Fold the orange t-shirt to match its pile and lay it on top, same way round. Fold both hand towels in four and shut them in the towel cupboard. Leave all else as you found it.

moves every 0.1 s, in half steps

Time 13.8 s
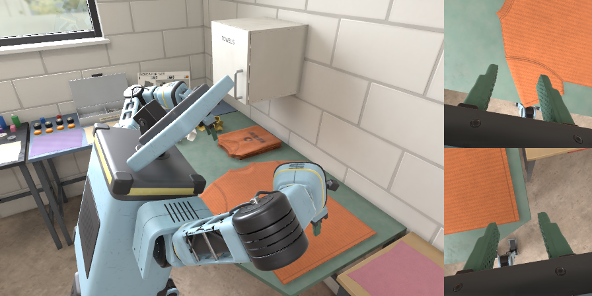C531 R564663405526596514549500413050e518586332 L486662545526596514549500413051e400621563

E629494
E636493
E630493
E610494
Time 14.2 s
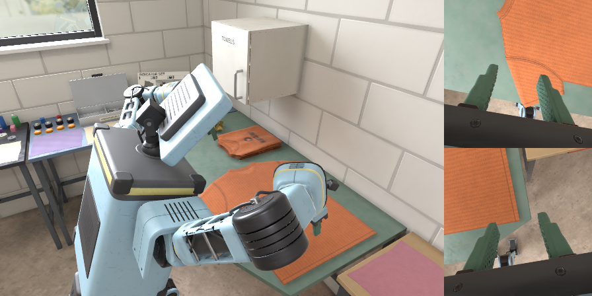C531 R564663405526596514549500413050e518586332 L486663545526596514549500413051e400621563

E579496
hold
hold
hold
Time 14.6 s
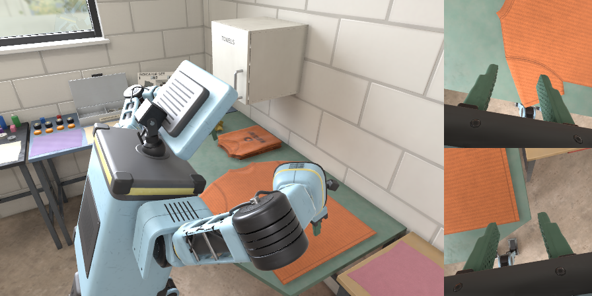C531 R564663405526596514549500413050e518586332 L486663545526596514549500413051e400621563

hold
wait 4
R502500496
R504500489500504500500
R507500479501508498500
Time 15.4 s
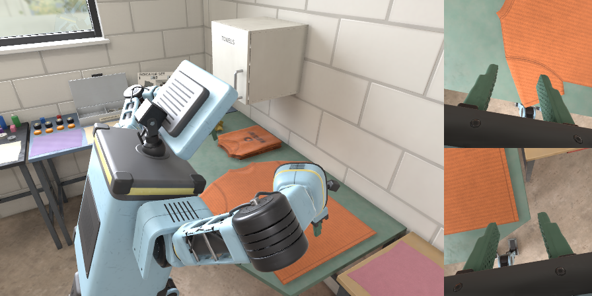C531 R564663404526596514548500412050e517586331 L486663545526596514549500413051e400621563

R510500469501510498500
R513500459503510499500
R514502453503514499500
R514506446503516499500
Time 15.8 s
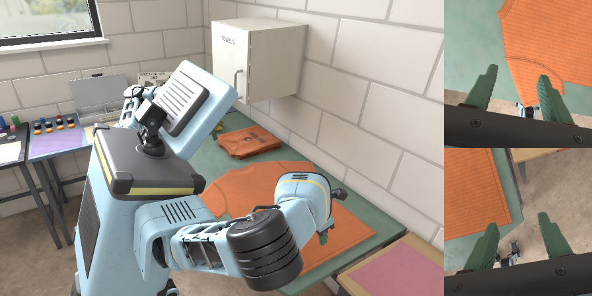C531 R567663397527595514542501409050e515589325 L486663545526596514549500413051e400621562

R512510441504518500500
R510514440504518502500
R508520440505518503500
R505526441505520503500e481546451
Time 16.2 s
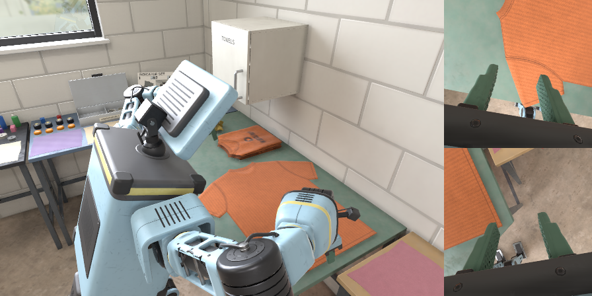C531 R569666383528595514527506404050e510596315 L486663545526596514549500413051e400621562

R500534443506520506500e483554452
R495542451508516507500e486558456
R492550461508514507500e490564460
R489556474507514508500e496570466
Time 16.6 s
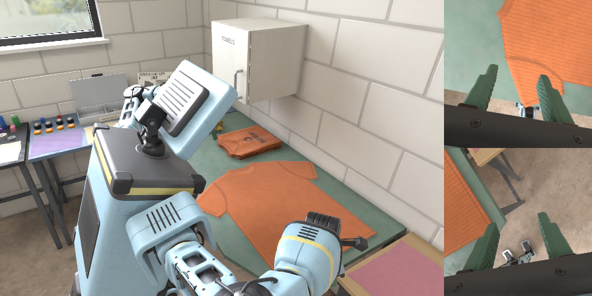C531 R568675372526595516514513402050e507609304 L486662545526596514549500413051e400621562

R486558488506510510500e504576472
R484560500508506511500e509576480
R482562513508502511500e512576486
R478562527506500510500e522574498
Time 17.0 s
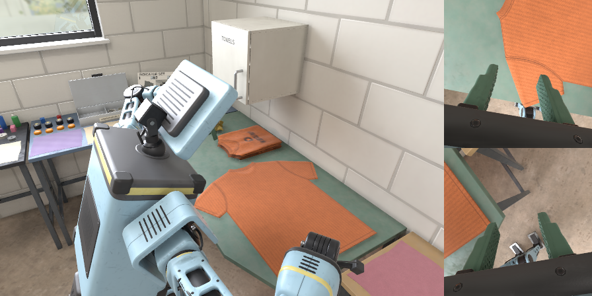C531 R565689372519596521508519402050e508626300 L486662545526596514549500413051e400621562

R476558539504496509500e528574507
R477552549502492508500e533568514
R478548556501490507500e541566520
R476544560499488506500e543556526
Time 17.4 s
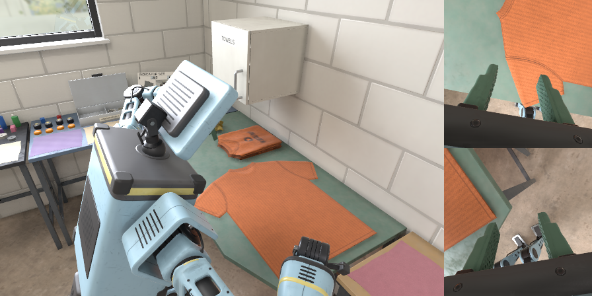C531 R560701382511597523512522403050e516641302 L486662545526596514549500413051e400621563

R477536563498486504500e543546533
R476532569497482501500e549540543
R478526565496482500500e547532544
R480518557495484497500e544518545
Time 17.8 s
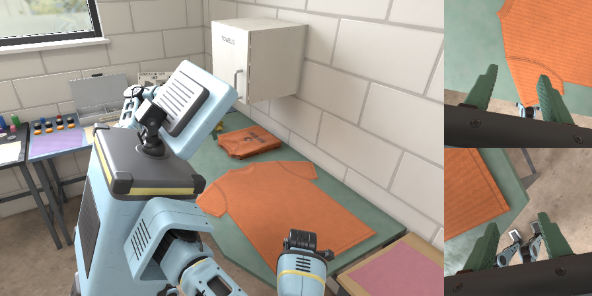C531 R555707396507597522523519405050e526650311 L486662545526596514549500413051e400621562

R483516552494482494500e541514546
R486510547492482493500e539508545
R487508541490484492500e537502545
R490506535490486492500e532498541
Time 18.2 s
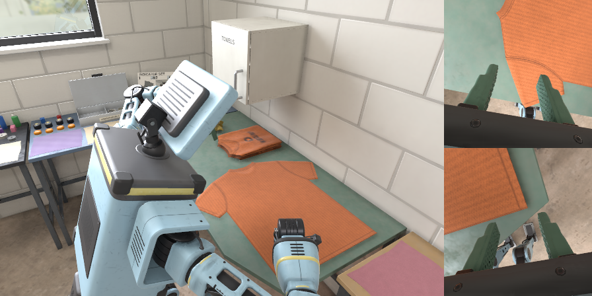C531 R552710406510598516537512408050e534652321 L486662545526596514549500413051e400621563

R492502532493488492500e528492536
R493502526493488492500e525492534
R495500518493490492500e519492531
R498500515495492493500e515492527
